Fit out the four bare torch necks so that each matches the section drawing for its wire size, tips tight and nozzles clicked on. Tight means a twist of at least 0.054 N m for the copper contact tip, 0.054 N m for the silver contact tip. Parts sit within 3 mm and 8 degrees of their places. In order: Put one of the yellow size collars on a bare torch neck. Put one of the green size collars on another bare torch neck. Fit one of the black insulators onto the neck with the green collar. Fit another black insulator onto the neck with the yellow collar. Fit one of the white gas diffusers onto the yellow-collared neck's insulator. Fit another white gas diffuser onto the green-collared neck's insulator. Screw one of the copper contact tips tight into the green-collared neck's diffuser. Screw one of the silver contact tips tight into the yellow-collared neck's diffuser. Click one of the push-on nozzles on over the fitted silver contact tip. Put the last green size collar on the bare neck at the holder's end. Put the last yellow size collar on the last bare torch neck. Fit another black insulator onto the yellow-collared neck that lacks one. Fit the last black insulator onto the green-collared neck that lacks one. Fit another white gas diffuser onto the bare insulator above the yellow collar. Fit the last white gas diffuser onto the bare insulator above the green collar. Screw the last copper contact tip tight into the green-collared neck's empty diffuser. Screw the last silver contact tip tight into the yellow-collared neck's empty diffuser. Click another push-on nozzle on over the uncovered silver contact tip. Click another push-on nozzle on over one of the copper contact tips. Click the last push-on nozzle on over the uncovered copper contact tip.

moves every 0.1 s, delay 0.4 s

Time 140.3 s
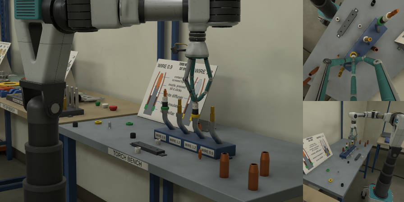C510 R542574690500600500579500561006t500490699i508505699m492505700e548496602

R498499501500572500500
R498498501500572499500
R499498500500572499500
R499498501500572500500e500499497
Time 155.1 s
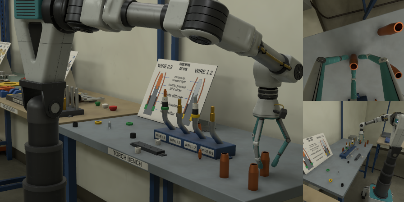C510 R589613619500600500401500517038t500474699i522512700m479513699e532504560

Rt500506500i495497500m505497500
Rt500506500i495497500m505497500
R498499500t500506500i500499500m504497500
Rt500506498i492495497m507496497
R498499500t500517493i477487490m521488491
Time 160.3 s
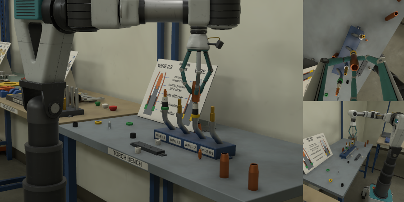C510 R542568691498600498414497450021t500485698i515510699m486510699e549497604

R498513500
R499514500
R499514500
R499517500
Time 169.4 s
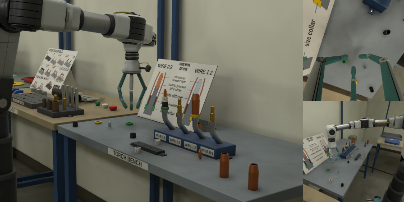C510 R480600785499600499414499450042t500472700i524513700m477514699e480514697

R499509502
hold
hold
hold
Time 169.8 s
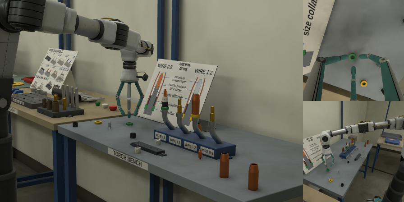C510 R478611797499600499414499449042t500472700i524513700m477514699e465519711

hold
R499504499e492500503
R500510498
R499513498
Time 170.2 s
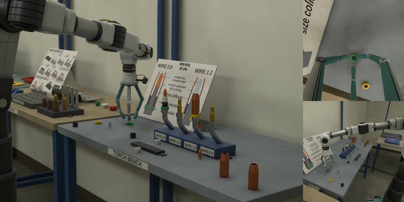C510 R478613798500600500414500450042t500472700i524513700m477514699e464521712

R499512499
R499509500
R498506500
R498503499
hold
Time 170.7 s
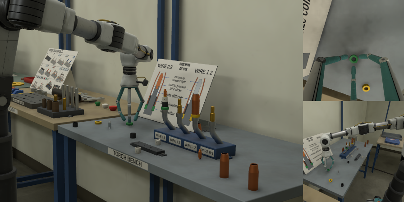C510 R478616798500600500414500450042t500472700i524513700m477514699e462521712

hold
Rt500504500i497499500m502499500
Rt500506500i495498500m504497500
Rt500506500
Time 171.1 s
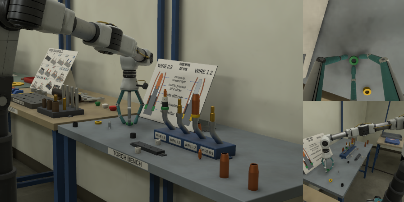C510 R478619798500600500414500450042t500472700i524513700m477514699e460523713

Rt500506500i495497500m504498500
Rt500506500i496497500m504498500
Rt500506500i496497500m504498500
Rt500504498i495497498m504497498
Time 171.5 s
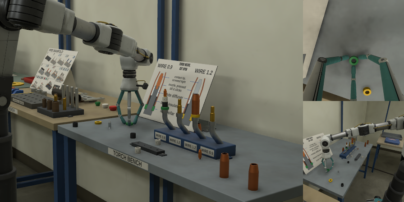C510 R478619798500600500414500450034t500477700i520512700m479512699e460523713

Rt500510496i487492495m512493495
Rt500515494i479488492m520488492
Rt500517494i479488492m521488492
Rt500516495
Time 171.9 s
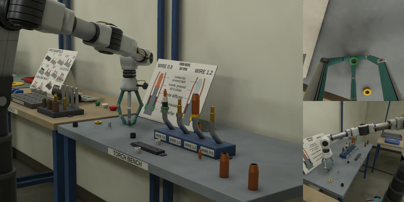C510 R478619798500600500414500450028t500481700i518511700m481511700e461523713

Ri479487492
Rt500515495
Rm521488492
hold
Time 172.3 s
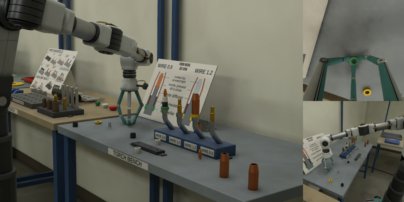C510 R478620798500600500414500450026t500483699i517510699m482510699e460523713

hold
R499491499
R499480499
R500463497
R501449495
R504436491
R506430486
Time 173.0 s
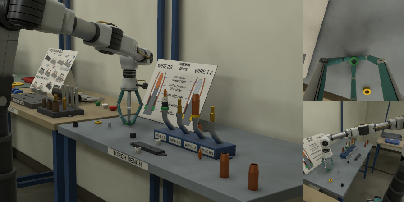C510 R478618798500600500414500450025t500483699i517510699m482510699e461523713

R511429478
R515432470
R521439461
R526448453
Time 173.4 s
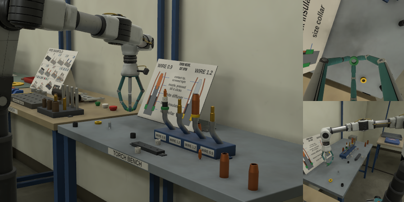C510 R480600796501600500414501450025t500483699i517510699m482510699e469514708

R531461445
R534471440
R536481437
R537488436
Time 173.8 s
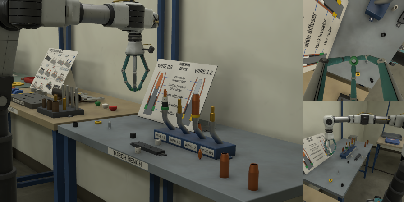C510 R486577785501600501414501450025t500483699i517510699m482510699e482502697

R537492436
R537493435
R537494435
R538494435
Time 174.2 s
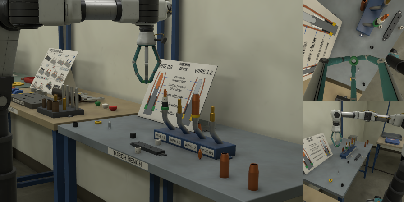C510 R499567763500600501414501450025t500483699i517510699m482510699e494496676

R538494435
R538494435t500514496i479487491m522489492
R537494435
R537494435
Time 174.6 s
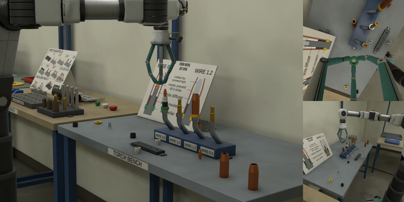C510 R513565740500600501414501450025t500483699i517510699m482510699e500496654

R537494435
R537495435
R538496435e491498457
R537499436e491498463
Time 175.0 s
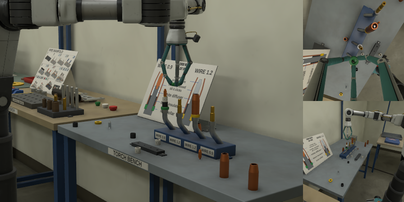C510 R527564717500600501414500450025t500482699i517510699m483511699e501496634

R535502440
R531507446
R525513457
R518518468
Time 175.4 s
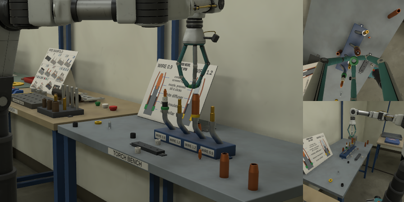C510 R542563694500600500414500450025t500482699i517510699m483511699e499496617

R509518481
R503515492
R500509498
R499503500500500499500
